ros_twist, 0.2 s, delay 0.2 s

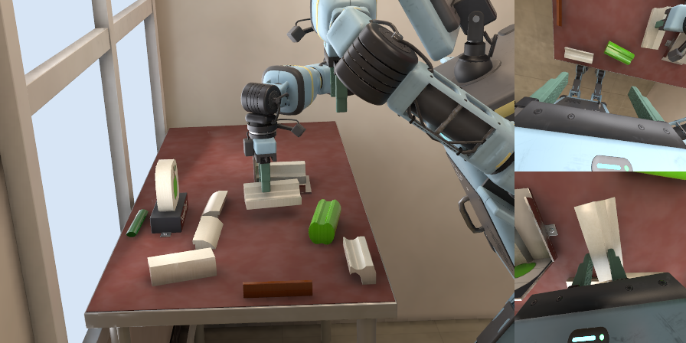R 522 -235 956, 0 1 -100, -14 99 1, 28. L 364 -38 1209, 0 0 -100, 0 -100 0, 110. Base. Camera 489 1311 1556, 3 -94 -34, -100 -1 -5

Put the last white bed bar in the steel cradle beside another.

right_twist: {linear: {x: -0.136, y: 0.001, z: 0.076}, angular: {x: -0.01, y: 0.02, z: 1.41}}
right_gripper: {position: 0.000}
left_twist: {linear: {x: 0.000, y: 0.000, z: 0.000}, angular: {x: 0.00, y: 0.00, z: 0.00}}
left_gripper: {position: 0.110}
cmd_vel: {linear: {x: 0.000, y: 0.000}, angular: {z: 0.00}}
